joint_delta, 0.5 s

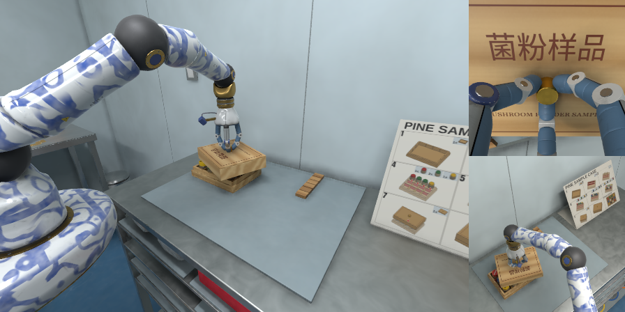R joints 32 55 51 72 -43 71 -19, 629 -54 993, 1 -1 -100, 79 62 0, 15, tips 0 -15 146, 13 8 146, -15 8 146. Torso joints 589. Base. Camera 73 -574 1282, 69 61 -39, 65 -76 -5

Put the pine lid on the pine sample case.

R463526520462475523349499t500523486i471482477m529482477 B500500500
